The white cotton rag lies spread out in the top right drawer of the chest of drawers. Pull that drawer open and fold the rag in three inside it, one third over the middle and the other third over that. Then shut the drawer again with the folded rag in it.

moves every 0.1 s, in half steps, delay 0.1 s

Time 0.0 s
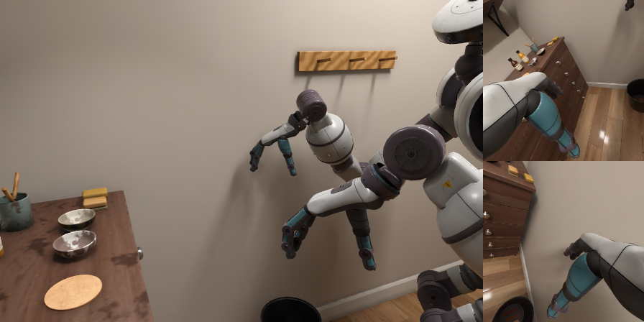C518 R528597532500600500408500539119t521486652i530630654m506630655e621622567 L542592393499600500592500461119t521513652i530370654m506370654e643597325

hold
R507502502500498500500 L489504509497502502500t500497501i500503501m500504500
R515508506500496500500e516500523 L474508522492506509500t500493501i500507501m500507500
R526514510500494500500e528498546 L452514542484512515500t500490501i500510501m500510500
R535520516500492500500e540500552 L434520556479516522500t500489500i500511500m500511500
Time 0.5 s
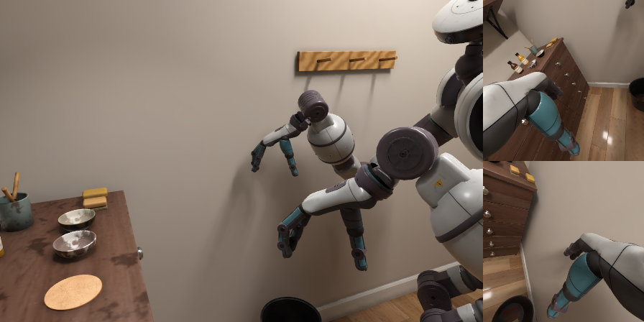C518 R530598533500600500407500537119t521486652i530630654m506630655e622622568 L539593396496600496591502459113t522509653i530376655m506375654e641596324

R542524518500492500500e548510539 L423524564476520524500t500490500i500510500m500511500
R542524518499492498500e552518528 L423526564477520526500t500489500i500510500m500511500
R543524517499492498500e551520524 L422526563475520527500t500489500i500510500m500511500
R542522518500490500500 L424526562476520528500t500488500i500510500m500511500
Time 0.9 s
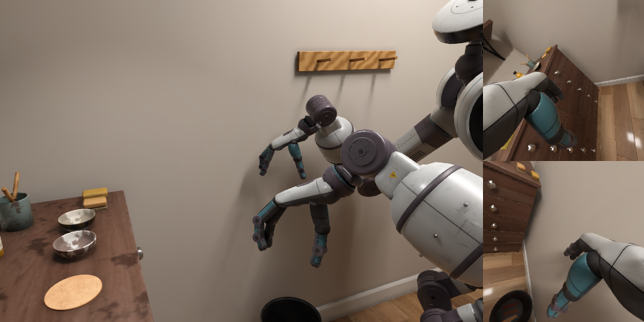C518 R539602536500600500405500531119t521486652i530630654m506630655e633624578 L521598409477595480583508445083t522494653i530391655m506390654e622582320

R542524518500490500500 L424524562476522528500t500489500i500511500m500511500
R539520518500492500500 L425524563476522528500t500501500i500499500m500501500e410426501
R535520513499492498500 L433522554478518524500t500494500i500504500m500502500e417430504
R529516511499494498500 L446518542485516519500t500501500i500502500m500502500e430436511
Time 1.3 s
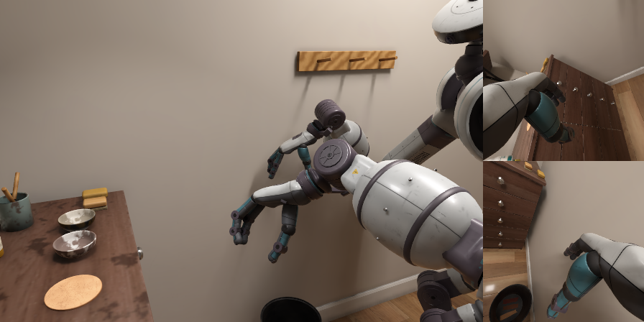C518 R547607540500600500403500525119t521486652i530630654m506630655e644627582 L506602421458585469573511432070t522487653i530397655m506397654e603566320

R525512509499494498500 L456514531487514515500t500496500m500505500e454478513
R522512508500496500500 L461514528488512514500t500496500i500504500m500505500e472544526
R524514512500494500500 L453518537485514517500t500491499i500506499m500502499e480604546
R530518512500494500500 L441524548482516519500t500501500i500501500m500501500
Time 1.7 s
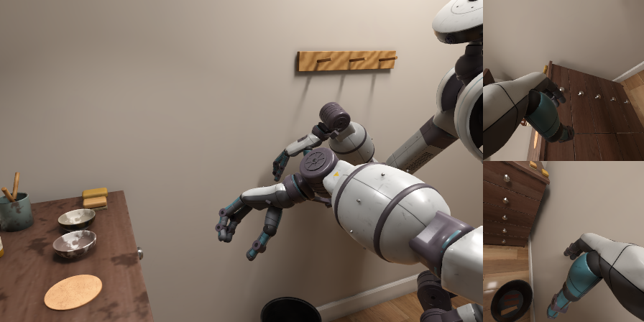C518 R552610542500600500402500521119t521486652i530630654m506630655e650629585 L497605427446577465565511425057t522481653i530403655m506403654e596572325

R538520516500492500500 L432526555477520523500t500499500i500501500m500501500
R541524517500492500500 L427526559477520526500i500499500
R542522518500490500500 L425528560477522526500t500499500
R542522515499490498500 L423530560477522526500
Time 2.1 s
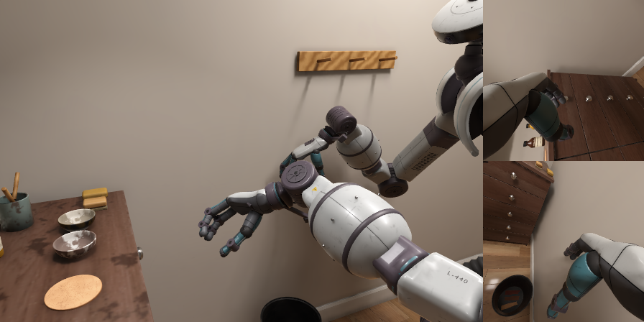C518 R559613544500600500401500517119t521486652i530630654m506630655e659630588 L484609437432563462555509417056t522481653i530404655m506404654e590585335

R545524519499490498500 L416532558475520527500
R545526519500490500500 L409532555475520527500
R546526520500492500500 L404534546478518527500
R545524519500492500500 L400534534481514525500
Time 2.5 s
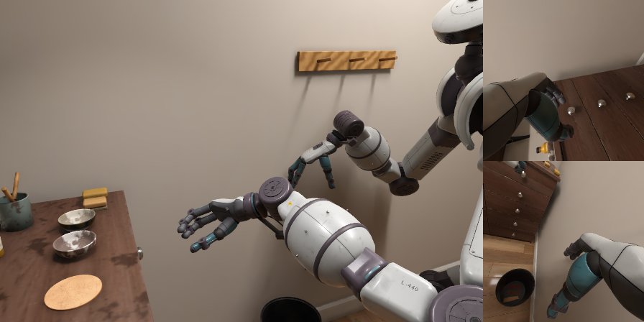C518 R569619548500600500400500509119t521486652i530630654m506630655e676630593 L464615450416541463541502409056t522480653i530404654m506404654e581599351

R537520515499492498500 L416530522488508520500
R526514510500494500500 L437520511493504513500
R512508506 L464512503496502508500
R506502501 Le497498502
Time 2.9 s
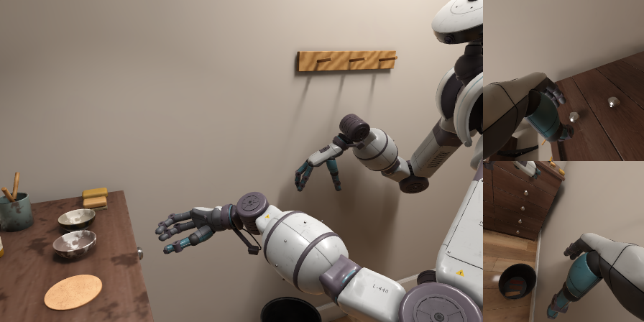C518 R574622551500600500400500505119t521486652i530630654m506630655e685629596 L450619454412530464538500407056t522480653i530404654m506404654e578605360

hold
hold
hold
L499500498
hold
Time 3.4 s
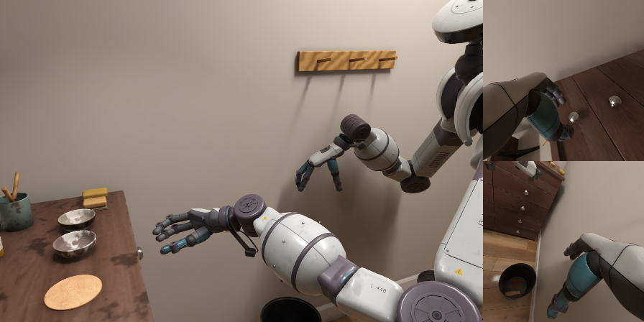C518 R575622551500600500400500505119t521486652i530630654m506630655e686629596 L450619454411529464537500407056t522480653i530404654m506404654e578604360

R500500500 L499500498
L499500498
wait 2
L497502500
L486506498t500497500i500503500m500503500
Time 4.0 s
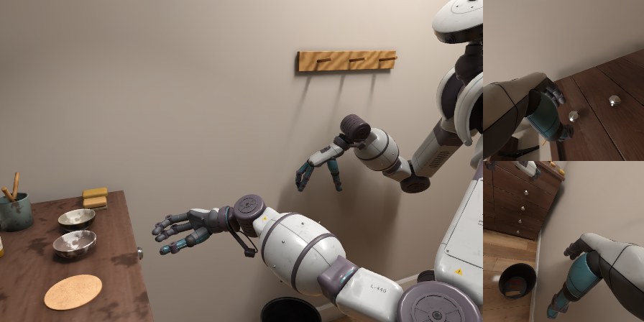C518 R575622551500600500400500505119t521486652i530630654m506630655e686629596 L450619453411529464537500407056t522480653i530404654m506404654e578604360

L470512498t500495500m500501500
L457520493t500499500i500501500
L450522491t500499500i500501500m500501500
L451520490501502502500t500493499i500505499m500504499
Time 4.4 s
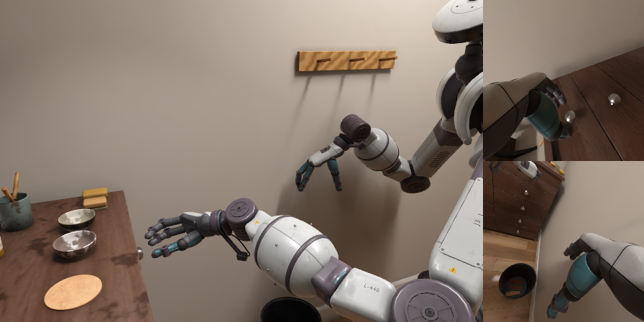C518 R575622551500600500400500505119t521486652i530630654m506630655e686629596 L442622452411529464538500407052t522478653i530406654m506405654e575604363

L457516490t500499500i500501500m500501500
L467512490t500497500i500502500m500501500
L474508490t500503501i500498501m500499501
hold
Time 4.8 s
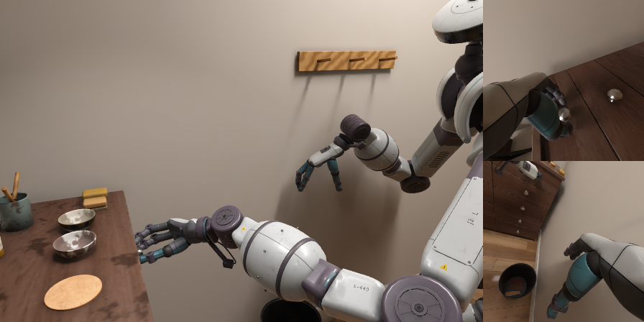C518 R574622551500600500400500505119t521486652i530630654m506630655e686629596 L435625450411529465537500407047t522475653i530408654m506407654e573605365

L495502496
Lt500501500
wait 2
L497500500
L493500498
L489500496
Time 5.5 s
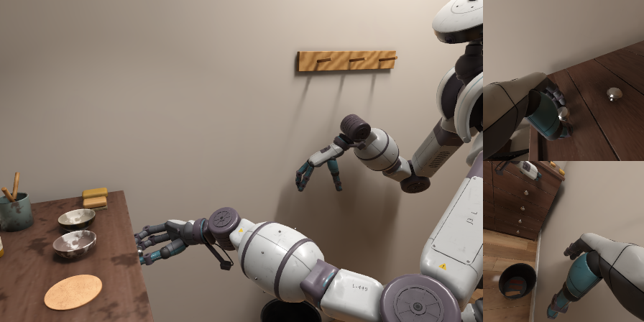C518 R575622551500600500400500505119t521486652i530630654m506630655e686629596 L434625450411529465536500407049t521477654i530407655m506408654e573604366

L500500500
Lm499498501
hold
hold
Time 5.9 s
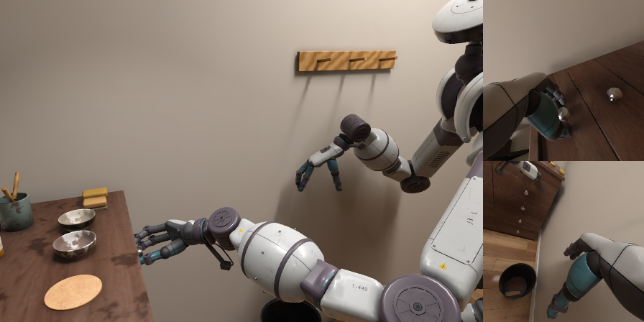C518 R575622551500600500400500505119t521486652i530630654m506630655e686629596 L434625450411529465537500407050t521477654i530407655m506407654e573604366

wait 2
Lt500498500i500503500m500501500
Lt500494500i500506500m500505500
Lt500491500i500509500m500508500
Lt500489500i500510500m500511500
Lt500489500i500511500m500511500
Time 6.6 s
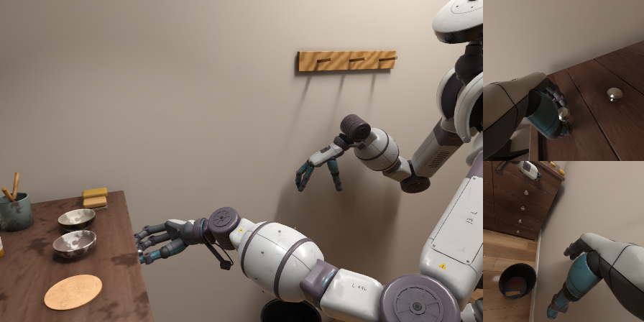C518 R575622551500600500400500505119t521486652i530630654m506630655e686629596 L434625450411529465537500407037t522470654i529414655m506412654e573604366

Lt500501500i500511500m500512500
Lt500496499i500503499m500501500
Lt501486496i500509497m500500499
Lt502474492i500514494m500501497
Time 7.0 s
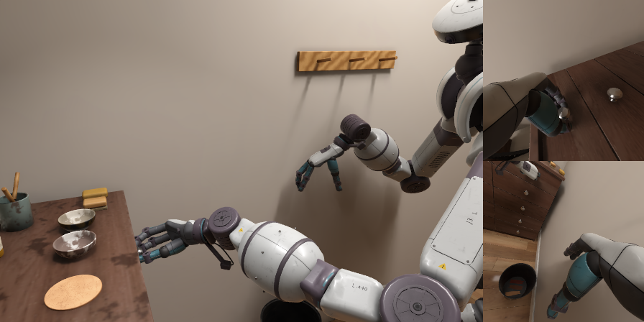C518 R575622551500600500400500505119t521486652i530630654m506630655e686629596 L434625450411529465537500407028t521469654i530420655m506422654e573605366

Lt503471491i500517494m500505497
Lt502472491i499519494m500506498
Lt502473492i499520494
Lm501504499
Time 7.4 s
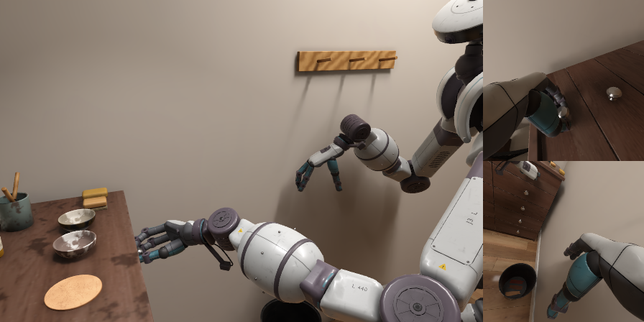C518 R575622551500600500400500505119t521486652i530630654m506630655e686629596 L434625450411529465537500407023t521465653i530420655m506424653e573605366

Lm501503499
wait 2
L511500507
L521500511
L542500521
L567500531
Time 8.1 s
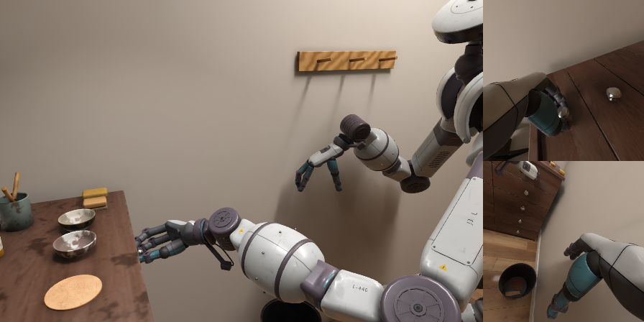C518 R574622551500600500400500505119t521486652i530630654m506630655e686629596 L435625450411529465537501407023t521465653i530419655m506423653e574605365

L595500545
L610500551
L618502555
L620502557
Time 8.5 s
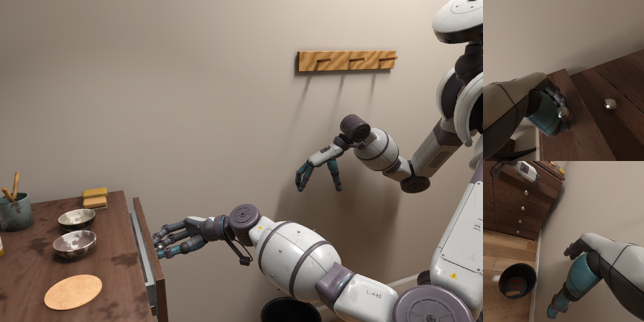C518 R574622551500600500400500505119t521486652i530630654m506630655e686629596 L452625457411529465537501407023t521465653i530419655m506423654e582610363

L620502557
L620502557e536530505
L620502557t505473491m500505497
L620504557
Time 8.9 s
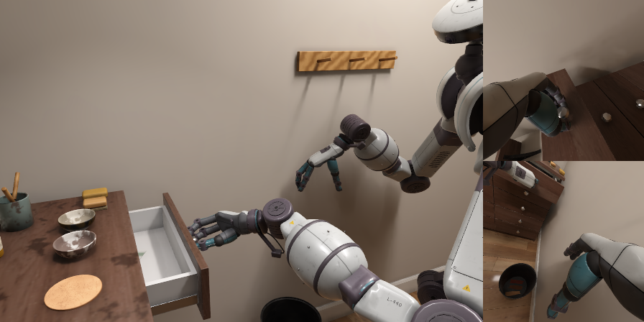C518 R574622551500600500400500505119t521486652i530630654m506630655e686629596 L474625465411529464537501407023t520465653i530420655m506423654e589616363

L621504558
L620504557499502498500
L618504558
L618504558
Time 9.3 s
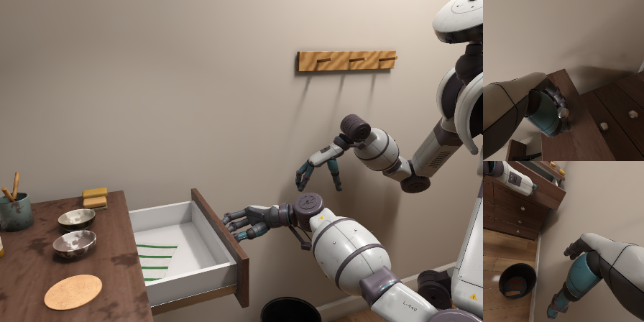C518 R575622551500600500400500505119t521486652i530630654m506630655e686629596 L496625474411529465537501407023t520466653i530421655m505423653e597623366

L618504558e543544535
L616504555e542542538
L601504548t504471491i499516494m501504498e538538536
L583504542
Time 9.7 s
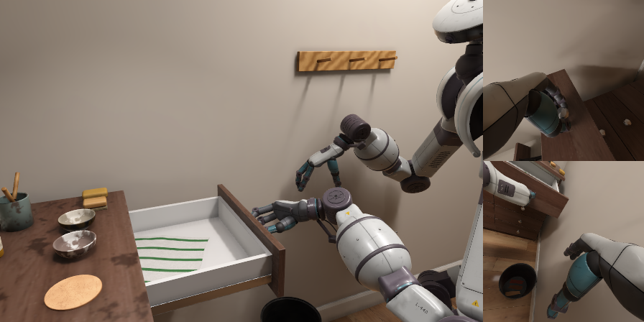C518 R575622551500600500400500505119t521486652i530630654m506630655e686629596 L517625482411529464538501407023t520467653i530423655m505423653e605631372

L559504533
L540504525
L522504516
hold
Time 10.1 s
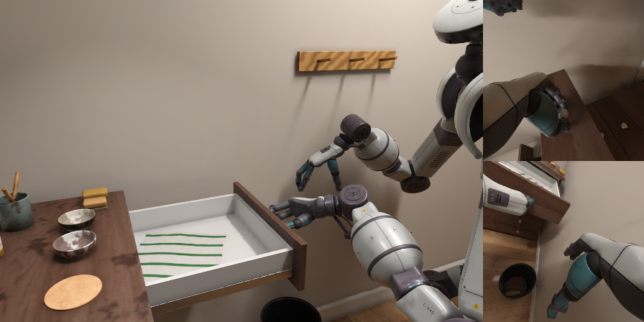C518 R574622551500600500400500505119t521486652i530630654m506630655e685629596 L526625486411529464538501407024t519467653i530424654m506421654e609634375

hold
L501498502500500500500
hold
hold
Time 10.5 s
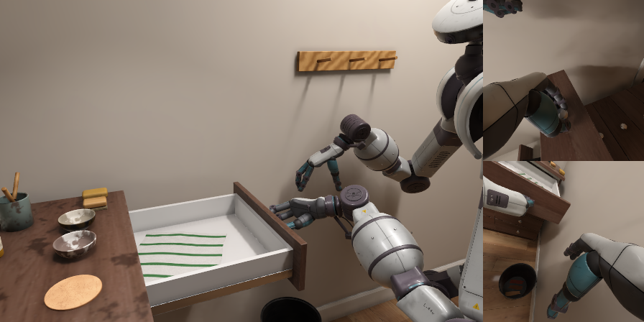C518 R575622551500600500400500505119t521486652i530630654m506630655e686629596 L526625486412529464538500407024t520466653i530425654m506420654e609634375

hold
hold
L500500500
hold
hold
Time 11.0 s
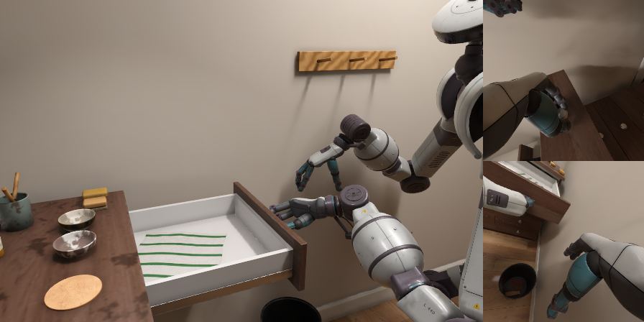C518 R575622551500600500400500505119t521486652i530630654m506630655e685629596 L526625486411529464538501407025t520467653i530424654m505420654e609634374

Lt504473491i500514495m501508497
Lt503479495i500510497m500506498
Lt501493498i500504499m500502499
Lt500501500i499500500m499500500
Li499499500m500499500
Lt500501500
Li500499500m501499500
Lt500502500i500497500m500497500
Lt501505500i500490500m500492500
Lt502509500i500485500m500489500
